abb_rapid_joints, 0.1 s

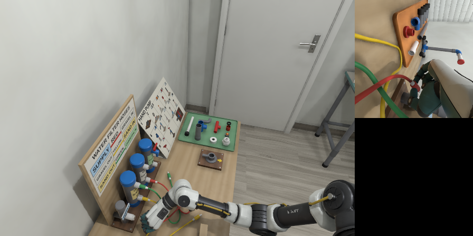R joints 22 11 88 50 -61 -107, 615 -216 60, 76 -8 -64, 10 100 0, 2, tips 16 35 105, 19 59 108, 7 45 62, -10 43 56, -22 42 51. Torso joints 341. Base. Camera 402 152 1001, 13 -73 -67, -98 -17 -1
MoveAbsJ [21.6,11.4,87.7,49.5,-61.1,-107.2], vmax, fine, tool0;
g_MoveTo 1.6;
Set_thumb [16.2,35.2,105.2];
Set_index [18.7,58.6,107.9];
Set_middle [6.7,45.1,62.5];
Set_ring [-10.5,42.8,55.7];
Set_little [-22.1,42.2,51.0];
Set_torso [341.1];
Set_base [0.0,0.0,0.0];

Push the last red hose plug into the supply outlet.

MoveAbsJ [22.9,11.0,85.0,49.6,-60.3,-108.4], vmax, fine, tool0;
g_MoveTo 0.0;
Set_thumb [19.5,48.4,98.7];
Set_index [21.7,44.6,99.9];
Set_middle [6.7,45.2,62.4];
Set_ring [-10.7,43.1,55.5];
Set_little [-21.7,42.2,51.1];
Set_base [0.0,-0.1,0.0];
